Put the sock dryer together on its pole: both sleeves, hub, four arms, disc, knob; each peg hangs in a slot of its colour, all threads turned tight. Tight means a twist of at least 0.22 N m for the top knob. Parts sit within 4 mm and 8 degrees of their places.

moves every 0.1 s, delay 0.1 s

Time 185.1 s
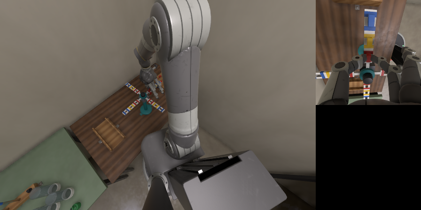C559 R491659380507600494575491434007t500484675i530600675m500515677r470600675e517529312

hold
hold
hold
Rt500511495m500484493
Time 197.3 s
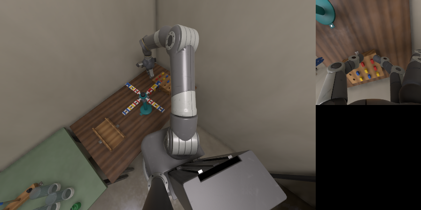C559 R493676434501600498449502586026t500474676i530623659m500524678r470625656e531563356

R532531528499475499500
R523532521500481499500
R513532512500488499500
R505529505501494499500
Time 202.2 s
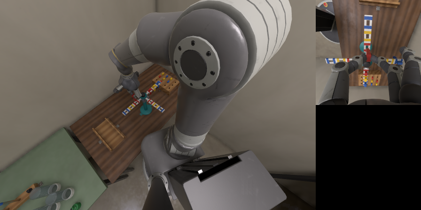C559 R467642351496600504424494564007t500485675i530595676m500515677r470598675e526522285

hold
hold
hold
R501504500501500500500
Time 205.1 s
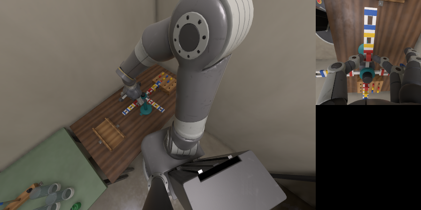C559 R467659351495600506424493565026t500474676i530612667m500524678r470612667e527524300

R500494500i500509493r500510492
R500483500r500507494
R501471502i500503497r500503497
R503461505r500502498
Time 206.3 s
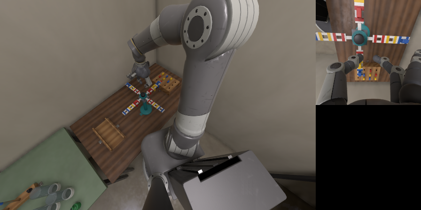C559 R483647385497600502424496565027t500474676i530624658m500524678r470622660e535530316

R524524551
R524524550500500499500
R524524551
R523524552500500499500
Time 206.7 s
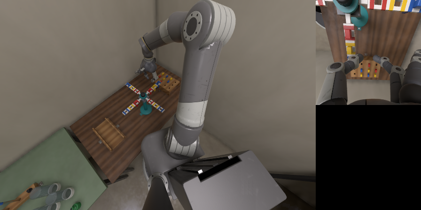C559 R494658407499600500424499565027t500474676i530624658m500524678r470622660e539541335

R523523551500501498500e507534537
R524524551e506536536
R524524551500500499500
R523523550
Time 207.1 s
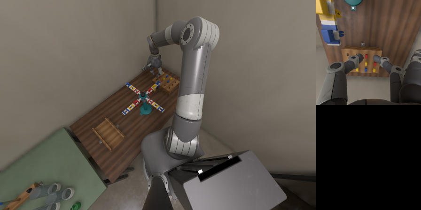C559 R504668429501600499425501566027t500474676i530624658m500524678r470622660e542558352

R523524550501500499500
R523526550500500499500
R521527547500500499500
R518528541501500499500
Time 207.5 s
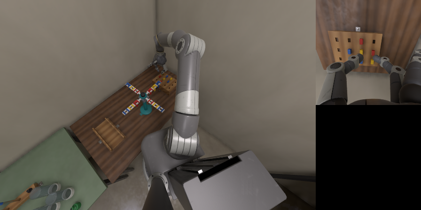C559 R515679451501600497425503566027t500474676i530624658m500524678r470622659e539580365

R514529531
R508531519501500499500
R503530509
R500524504
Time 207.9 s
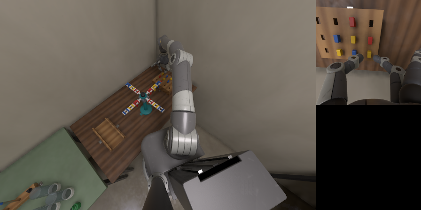C559 R520692462502600496425504566027t500474676i530624658m500524678r470622660e536597371

R500515501
R500507500
hold
Rm500501501
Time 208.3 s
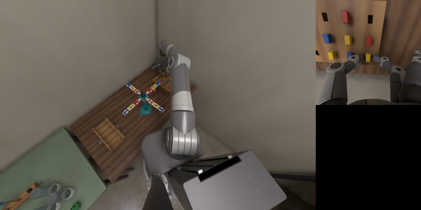C559 R520697463503600497425504566026t500474676i530624658m500523677r470622660e536599372

hold
Rt500505500i500501499m500497501r500503497
hold
Rm500496500
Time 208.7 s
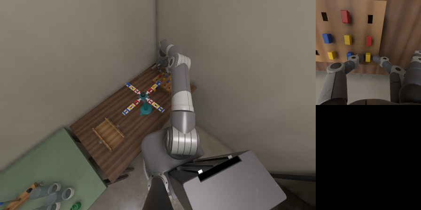C559 R520697463502600498425503566022t500476676i530623659m500522678r470621660e536599372

Rt500504500m500495500
Rt500504500
Rt500504500m500496500
Rt500504500m500496500
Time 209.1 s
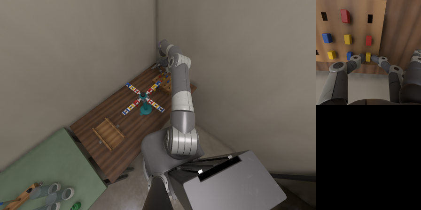C559 R520697463502600498425503566014t500481676i530623659m500518678r470621660e536599372

Rt500504500m500496500
Rt500499500m500500501
Rt500507497i500500499m500489496r500502498
Rt500515493i500497503m500477489r500498501
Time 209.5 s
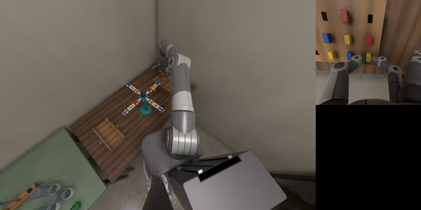C559 R520697463503600498425503566011t500482676i530622659m500516678r470621660e536599372

Rt500522490i500493505m500468483r500495504
R500496499500500500500i500493506r500493505
R500484499502500502500i500492506m500469484r500495504
R500470499503500503500i500492505r500497502
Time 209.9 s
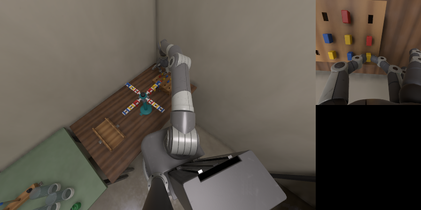C559 R520694462502600499425502566007t500484675i530614666m500515677r470610669e537596370

R501457499503500503500i500492505r500499500
R497454493503500503500i500493504r500499500e514463487
R490456479502500503500i500492505r500496502
R484460466501500503500i500492504r500493504
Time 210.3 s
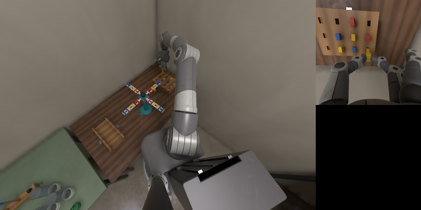C559 R518676458497600503425496566007t500484675i530605672m500515677r470608670e543578364

R478466456
R475472451r500494503
R474475450i500496502r500495502
R474476449
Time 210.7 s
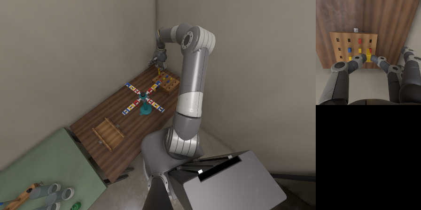C559 R508662438496600505425494566007t500484675i530598675m500515677r470600674e544556350

R474477449i500496502r500496502
R473477449
R473477449e494471465
R474477449e494473464
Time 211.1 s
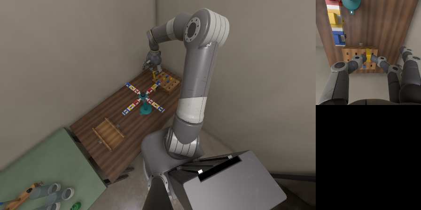C559 R496652415496600505425494566007t500484675i530595677m500515677r470596676e541540334

R474477449e491475463
R473477449
R473477449
R474476449
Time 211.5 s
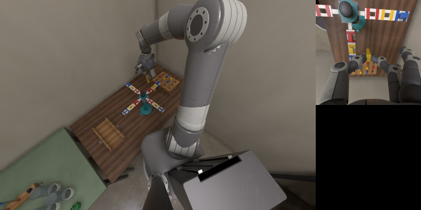C559 R485642393496600505425494566007t500484675i530595677m500515677r470596676e536529315

R474476449
R473476449
R473476450
R473478449
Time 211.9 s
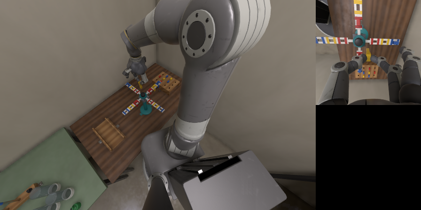C559 R474632370496600505425494566007t500484675i530595677m500515677r470596676e529523294

R472481447
R472489449
R475504455
R480519465
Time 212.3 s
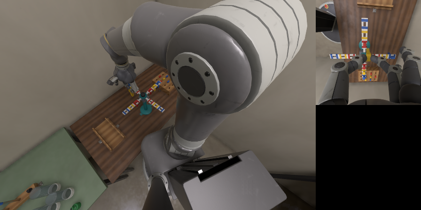C559 R462628348496600505425494566007t500484675i530595677m500515677r470596676e524522276

R488528480499500501500
R495530492
R498525498
R499517499
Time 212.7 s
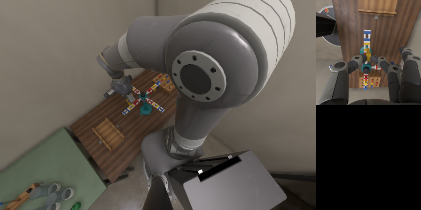C559 R459640342496600504425494566007t500484675i530595677m500515677r470596676e525522282

hold
R500501500
hold
hold
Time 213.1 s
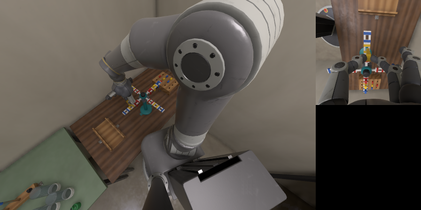C559 R459642343495600504425494566007t500484675i530595677m500515677r470596676e525522284

hold
R502501499500499500500
R503502499500498500500
R502503500
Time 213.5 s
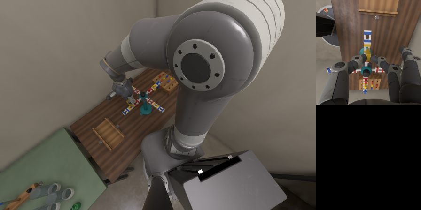C559 R460643342495600504424494565007t500484675i530595677m500515677r470596676e525522283

R501504500
R500506500
R500507500
R500509500
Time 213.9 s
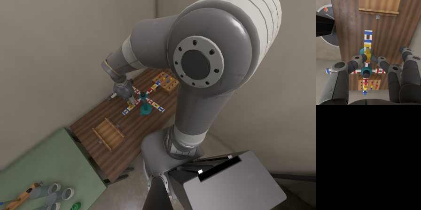C559 R460645342495600504424494565007t500484675i530595677m500515677r470596676e525522286

R500511500
R500515500
R500519500e504504525
R500520501e504505526
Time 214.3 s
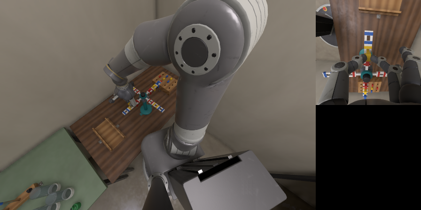C559 R460652342496600503424494565007t500484675i530595677m500515677r470596676e527523294

R500518501e501505522
R499514499e499504515
R499509500e499502510
R500505501e499501505
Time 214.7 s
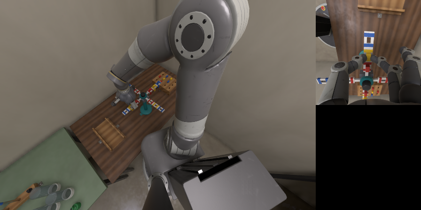C559 R459658343496600503424494565007t500484675i530595677m500515677r470596676e527525302

Re499501502
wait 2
Rt500515494m500476489r500499500
Rt500505498m500491497
Rt500499500m500501500r500501500
Rt500498500m500502500r500501500
Rt500497500m500503500
Rt500496500m500504500
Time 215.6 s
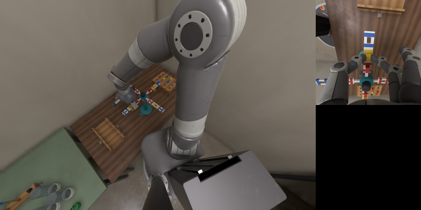C559 R459659343495600504424494565012t500482675i530595677m500517677r470596676e527525302

Rt500492500i500515492m500506500r500514492
Ri500522487r500517490
Ri500523486m500504501r500516490
Rt500498501i500515489r500516489
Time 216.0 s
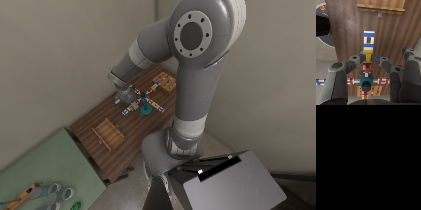C559 R459659343495600504424494565024t500475675i530610668m500523677r470609669e527525302

R501498500i500510492r500513490
R501489500
R500478500r500504496
R501466503i500505496r500504496
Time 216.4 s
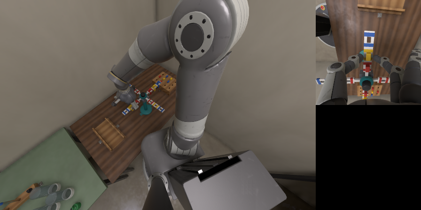C559 R460656343495600504424494565027t500474676i530621661m500524678r470621660e527524296

R504460509499500499500i500504496
R512466525i500503497
R520480541
R524498551498500499500
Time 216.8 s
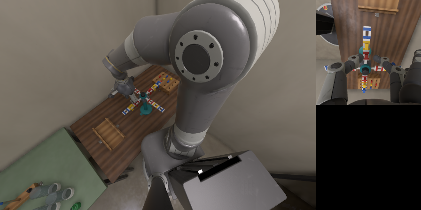C559 R463640351496600504424494565027t500474676i530624657m500524678r470621661e527522289

R525512553
R524521552499500498500
R524523550
R523524550
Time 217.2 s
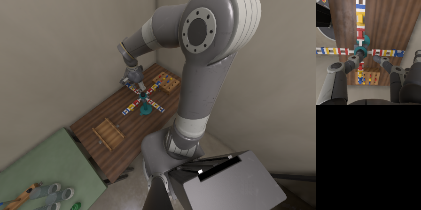C559 R474646373497600500424498565027t500474676i530625657m500524678r470621661e534528312

R524523551501501499500
R524523551500501498500
R523524550e510526541
R523524550
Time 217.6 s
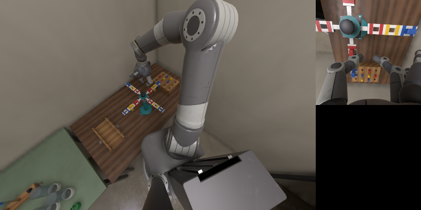C559 R484656395499600499424500565027t500474676i530625657m500524678r470621661e538538331

R524523551501500499500
R523523550500500498500
R523524551
R524524551
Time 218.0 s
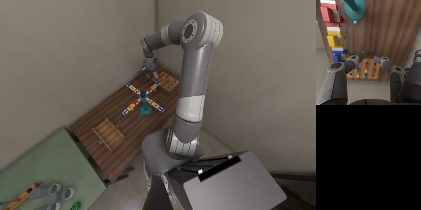C559 R495666417501600498424502565027t500474676i530625657m500524678r470621661e541552347

R524524550501500499500
R523525550
R521526549500500499500
R520527544
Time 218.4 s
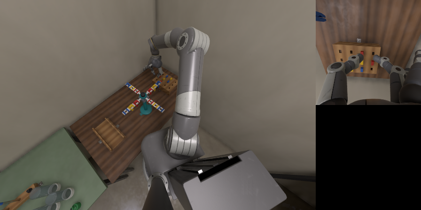C559 R505677439502600497424503565027t500474676i530625657m500524678r470621661e540570360

R517529537501501499500
R510531524
R505531513e500527511
R501526505
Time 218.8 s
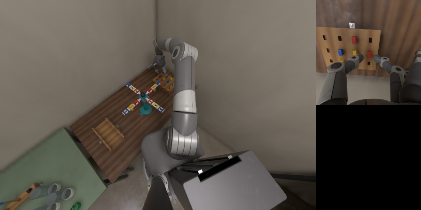C559 R512690452503600496425505566027t500474676i530625657m500524678r470621661e538587368

R500519502
R499509500
R499503500
hold
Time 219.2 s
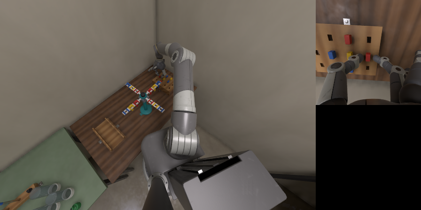C559 R512697454503600497425504566026t500474676i530625657m500523678r470621661e538589369

hold
Rt500506500m500496501r500504496
hold
Rt500506500
Rt500506500m500495500
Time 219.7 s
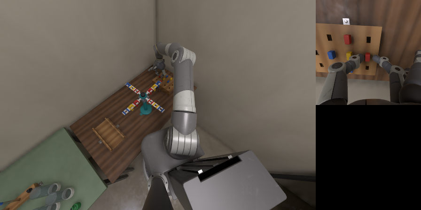C559 R512696454502600498425503566019t500478676i530625657m500521678r470620661e539589369

Rt500506500m500494500
hold
Rt500501500m500495500
Rt500505498i500499501m500493497r500504496
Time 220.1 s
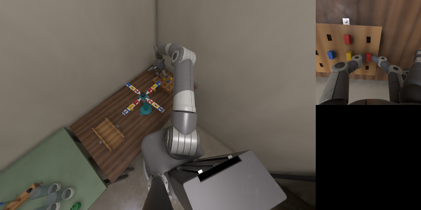C559 R512696454502600498425503566011t500483677i530625657m500518679r470620661e539589369

Rt500513494i500493506m500481491r500501499
Rt500520490m500472485r500497502
R501495499500500500500t500519491i500492506m500473487r500494505
R500484499501500502500t500520491i500492506m500471486r500494505
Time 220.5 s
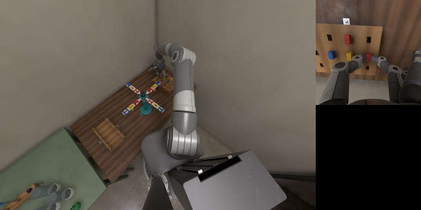C559 R512697453503600498425504566008t500484675i530619662m500515677r470615665e539588369

R501469499503500503500t500521490i500492506m500469485r500496503
R502456499503500503500i500492505m500469484r500497502
R496451491503505503500i500492505r500497502
R487453477502514503500i500492505
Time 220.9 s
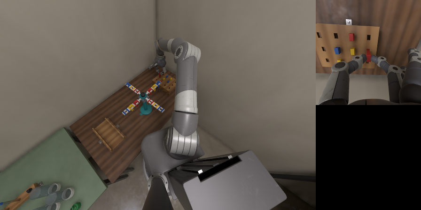C559 R512682453498600502426498567007t500484675i530609669m500515677r470610669e543575362

R478458464501521502500i500492505r500498501e502453471
R473465457500525501500i500492505r500498501
R471470454500527500500
R470472453499529500500i500496502r500496502
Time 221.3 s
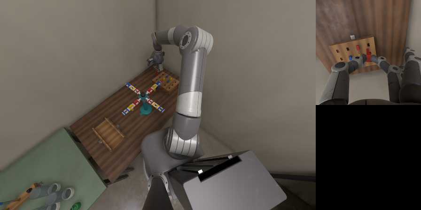C559 R502664437497600506452494587007t500484675i530600674m500515677r470607671e541554348

R470473452499530500500
R470474452499531500500r500496502
R470474452499531501500i500498500r500495502
R470473452499531501500
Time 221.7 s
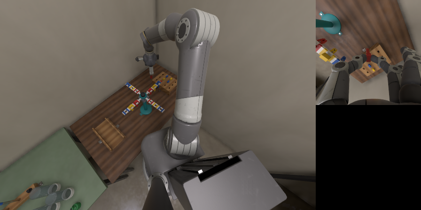C559 R489652416500600507497493600007t500484675i530597676m500515677r470603673e532538332

R470473452499530500500i500498501r500495502
R469474452499529500500r500495502
R470476454499527500500
R472479456498524500500
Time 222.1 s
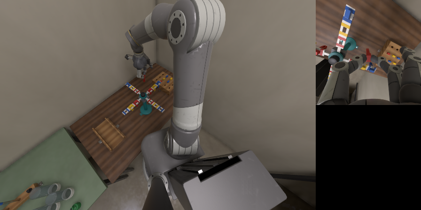C559 R476641394502600507541493591007t500484675i530595676m500515677r470596675e525529315

R475488461499519500500
R480500469499515500500e497496490
R487510480499510500500
R494516493
